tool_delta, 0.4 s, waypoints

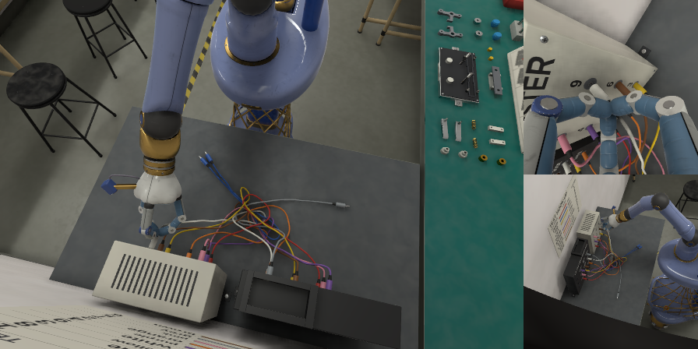R -214 646 135, -14 69 -71, 15 72 67, 0, tips 0 -7 131, 7 3 134, -9 2 134. Base. Camera 809, 2 92 39, 100 -2 0

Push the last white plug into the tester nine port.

R501490510501501500507t500512492i479488481m520491481 B500500500
